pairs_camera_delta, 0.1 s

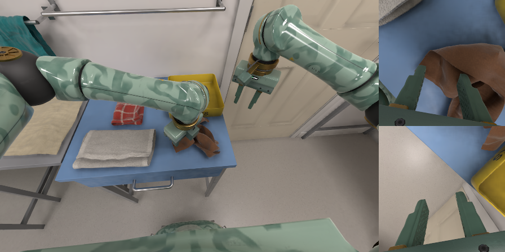R 181 -80 478, -3 59 80, -87 -42 28, 38. L -27 40 494, -12 46 88, 68 -61 41, 43. Base. Head -5 55. Camera 1281, 0 -57 -82

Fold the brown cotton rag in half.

R: position x=+0 y=+0 z=+0 | L: position x=+0 y=+4 z=+4 | base forward=+0 left=+0 turn_left=+0.0
